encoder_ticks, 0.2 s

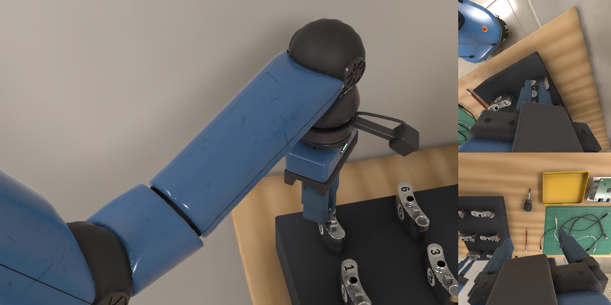R joints -26 54 50 0 -105 26, 651 57 240, 0 0 -100, 0 -100 0, 94. L joints 22 18 89 0 -108 108, 511 387 107, 0 0 -100, 77 64 0, 15. Torso joints 787. Camera 235 -134 784, 22 68 -71, 93 -36 -6
1757,2666,2620,2048,858,2339,94,2295,2257,3065,2048,823,3280,15,787

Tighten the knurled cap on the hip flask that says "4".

1757,2666,2619,2048,858,2339,94,2295,2257,3064,2048,824,3269,9,787
